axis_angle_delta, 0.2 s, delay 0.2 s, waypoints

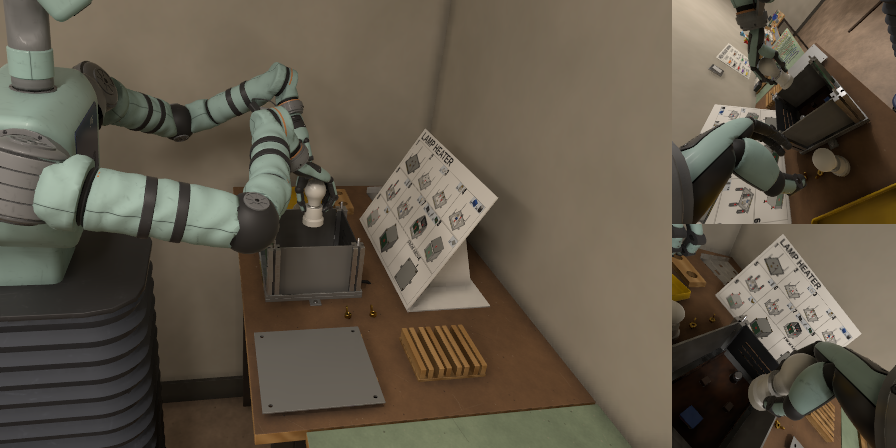R 503 72 187, 0 0 -100, 100 9 0, 28, tips 13 18 104, 20 59 106, 6 58 105. L 502 308 192, 9 3 -100, -36 93 0, 36, tips 13 -15 105, 20 -64 106, 5 -64 105. Base. Camera 298 -986 708, 21 86 -46, 98 -19 8

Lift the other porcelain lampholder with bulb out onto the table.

right position: 0.2 -3.9 0.0; rotation: -0.02 0.01 1.00 5.5; gripper: 1.4; thumb: 0.2 2.1 -0.6; index: -0.2 -1.2 -0.3; middle: 0.0 -0.9 -0.3
left position: 0.9 -3.6 -0.5; gripper: 3.6; thumb: 0.0 0.0 0.0; index: 0.0 0.0 0.0; middle: 0.0 0.0 0.0
base: 0.0 -0.1 0.0
